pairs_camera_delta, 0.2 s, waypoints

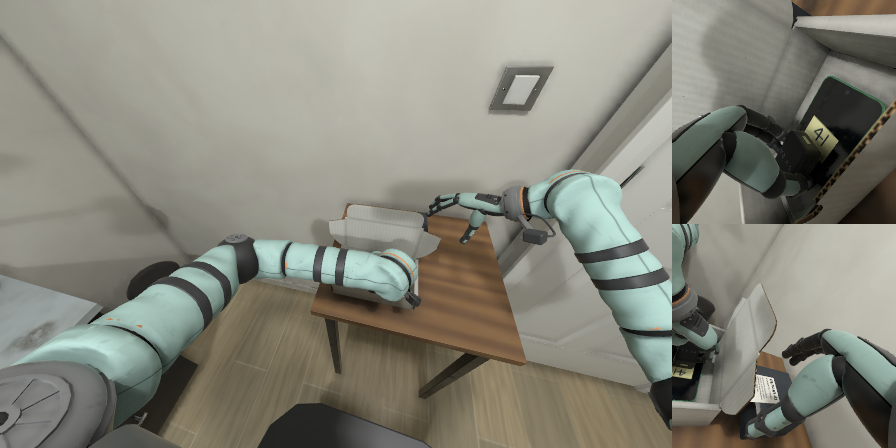R 250 3 502, -29 61 74, -67 -68 30, 78, tips 12 -6 105, 18 85 105, 4 85 105. L 85 135 598, -29 61 74, -25 70 -67, 35, tips 14 -13 105, 20 -61 106, 4 -61 105. Base. Camera 1352, -4 -70 -71

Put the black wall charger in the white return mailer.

R: position x=+0 y=+0 z=+0 grip=-1 thumb thumb_x=+0 thumb_y=+0 thumb_z=+0 index index_x=+0 index_y=-1 index_z=+0 middle middle_x=+0 middle_y=+0 middle_z=+0 | L: position x=+0 y=+0 z=+0 grip=+10 thumb thumb_x=+0 thumb_y=+5 thumb_z=+0 index index_x=-1 index_y=-6 index_z=+0 middle middle_x=+0 middle_y=-7 middle_z=+0 | base forward=+0 left=+0 turn_left=+0.0
